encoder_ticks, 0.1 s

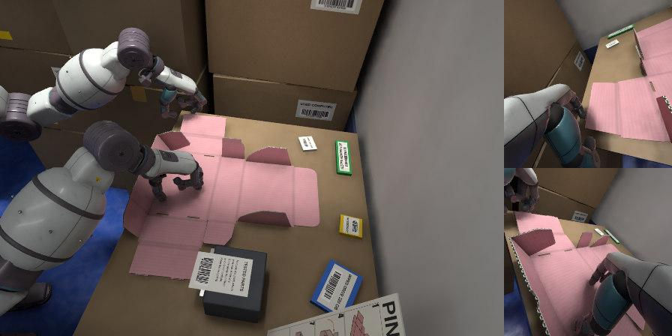R joints 58 15 -33 105 16 -84 23, 748 -16 762, 0 1 -100, 97 26 0, 49, tips 21 10 153, 21 106 154, 9 54 91. L joints 51 13 -2 104 4 -93 18, 765 288 770, -6 -3 -100, -96 -26 7, 26, tips 24 -26 134, 25 -91 135, 8 -54 93. Torso joints 398. Base. Camera 808 -544 1415, 16 66 -74, 98 -18 5
2709,2221,1672,3238,2227,1091,2308,49,21,10,153,21,106,154,9,54,91,2632,2197,2020,3234,2098,987,2256,26,24,-26,134,25,-91,135,8,-54,93,398,0,0,2048

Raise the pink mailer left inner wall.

2710,2219,1670,3224,2231,1085,2305,52,21,9,153,21,108,155,9,54,90,2648,2189,2008,3254,2094,949,2259,24,24,-26,134,26,-85,133,8,-54,93,398,0,0,2048
